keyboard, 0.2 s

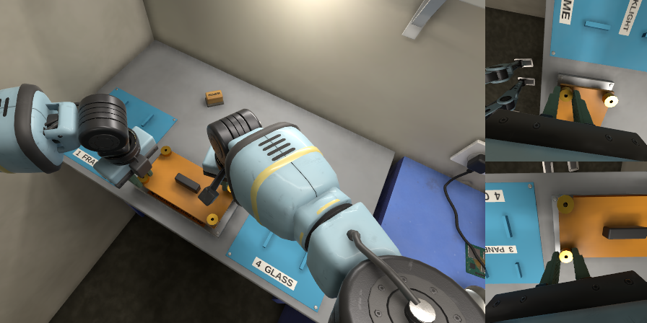R 3 568 227, -1 100 -2, -95 0 30, 23. L -203 569 249, 0 100 0, 56 -1 83, 23. Base. Camera 624, 4 89 46, 100 -4 0

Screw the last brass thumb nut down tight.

R> e24 x13 L> d1 s1 e25 x13
